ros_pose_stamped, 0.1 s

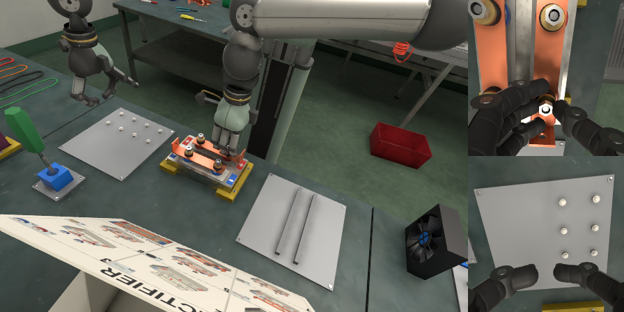R 554 -303 126, 1 0 -100, -100 1 -1, 13, tips 0 -16 129, 23 102 129, 0 14 130, -23 101 130. L 482 38 88, -1 -1 -100, -100 0 1, 11, tips 0 15 145, 23 -6 146, 0 -14 146, -23 -6 146. Base. Camera 903 200 517, -66 -23 -72, -44 89 12
right_pose: {position: {x: 0.5539, y: -0.3035, z: 0.1265}, orientation: {x: -0.702, y: 0.712, z: -0.003, w: 0.003}}
right_gripper: {position: 0.0128}
right_thumb: {thumb_x: 0.0000, thumb_y: -0.0162, thumb_z: 0.1291}
right_index: {index_x: 0.0230, index_y: 0.1024, index_z: 0.1294}
right_middle: {middle_x: 0.0000, middle_y: 0.0143, middle_z: 0.1303}
right_ring: {ring_x: -0.0230, ring_y: 0.1013, ring_z: 0.1304}
left_pose: {position: {x: 0.4824, y: 0.0383, z: 0.0875}, orientation: {x: 0.709, y: -0.705, z: 0.000, w: 0.009}}
left_gripper: {position: 0.0113}
left_thumb: {thumb_x: 0.0000, thumb_y: 0.0149, thumb_z: 0.1448}
left_index: {index_x: 0.0230, index_y: -0.0064, index_z: 0.1464}
left_middle: {middle_x: 0.0000, middle_y: -0.0140, middle_z: 0.1464}
left_ring: {ring_x: -0.0230, ring_y: -0.0062, ring_z: 0.1464}
base: {forward: 0.0000, left: 0.0000, turn_left: 0.000}

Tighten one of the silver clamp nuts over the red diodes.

right_pose: {position: {x: 0.5537, y: -0.3034, z: 0.1267}, orientation: {x: -0.702, y: 0.712, z: -0.003, w: 0.003}}
right_gripper: {position: 0.0127}
right_thumb: {thumb_x: 0.0000, thumb_y: -0.0157, thumb_z: 0.1282}
right_index: {index_x: 0.0230, index_y: 0.1023, index_z: 0.1295}
right_middle: {middle_x: 0.0000, middle_y: 0.0144, middle_z: 0.1303}
right_ring: {ring_x: -0.0230, ring_y: 0.1024, ring_z: 0.1295}
left_pose: {position: {x: 0.4824, y: 0.0384, z: 0.0874}, orientation: {x: 0.708, y: -0.706, z: 0.000, w: 0.009}}
left_gripper: {position: 0.0000}
left_thumb: {thumb_x: 0.0000, thumb_y: 0.0039, thumb_z: 0.1408}
left_index: {index_x: 0.0230, index_y: -0.0038, index_z: 0.1444}
left_middle: {middle_x: 0.0000, middle_y: -0.0073, middle_z: 0.1445}
left_ring: {ring_x: -0.0230, ring_y: -0.0037, ring_z: 0.1444}
base: {forward: 0.0000, left: 0.0001, turn_left: 0.000}
